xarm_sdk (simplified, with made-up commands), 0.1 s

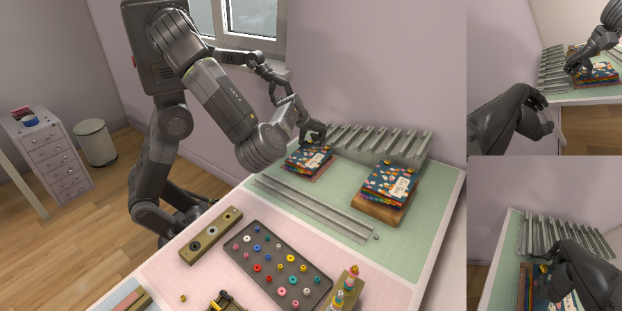R 452 -175 42, 5 1 -100, 100 7 5, 19, tips 16 24 106, 17 71 108, 7 44 74, -10 41 65, -21 40 59. L 433 56 112, -6 -37 -93, -80 58 -18, 31, tips 15 -24 124, 21 -70 125, 4 -69 125, -12 -70 122, -28 -72 109. Base. Camera -50 -902 644, 20 77 -60, 95 -30 -7
right.set_servo_cartesian([451.9, -175.1, 41.9, 177.1, -0.2, 94.1])
right.set_gripper_position(164)
right.move_thumb(16.4, 23.7, 106.0)
right.move_index(17.1, 70.6, 107.7)
right.move_middle(6.6, 43.9, 73.9)
right.move_ring(-10.1, 40.8, 64.7)
right.move_little(-21.4, 39.7, 58.6)
left.set_servo_cartesian([432.5, 55.6, 112.4, -169.2, -19.5, -129.6])
left.set_gripper_position(274)
left.move_thumb(15.2, -23.7, 123.9)
left.move_index(20.9, -69.9, 125.4)
left.move_middle(4.2, -69.5, 125.1)
left.move_ring(-12.5, -70.3, 121.6)
left.move_little(-27.6, -72.4, 109.0)
base.move(0.0, 0.0, 0.0)

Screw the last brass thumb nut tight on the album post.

right.set_servo_cartesian([447.0, -179.8, 67.7, 177.1, -0.2, 94.3])
right.set_gripper_position(241)
right.move_thumb(15.9, 17.2, 107.0)
right.move_index(16.1, 77.1, 107.7)
right.move_middle(6.6, 43.9, 74.0)
right.move_ring(-10.1, 40.8, 66.4)
right.move_little(-21.0, 39.2, 59.3)
left.set_servo_cartesian([432.5, 55.5, 112.4, -169.2, -19.6, -129.6])
left.move_index(20.9, -70.3, 125.1)
left.move_middle(4.2, -69.9, 125.4)
left.move_little(-27.5, -72.3, 109.0)
base.move(0.0, -0.1, 0.0)
